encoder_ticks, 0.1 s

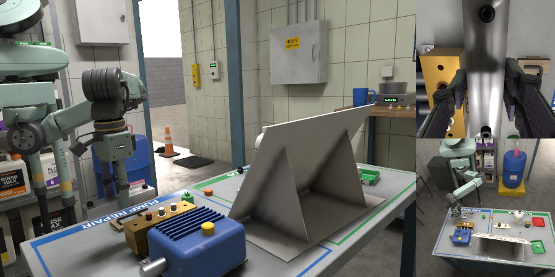R joints -43 109 86 93 71 93 52, 751 -48 115, 1 1 -100, -98 22 -1, 38. Torso joints 589. Base. Camera 1292 -413 361, -60 77 -20, 80 60 -6
1554,3293,3023,3106,2855,3107,2639,38,589,0,0,2048

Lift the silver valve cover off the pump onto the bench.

1563,3281,3037,3173,2867,3074,2570,0,589,0,0,2048
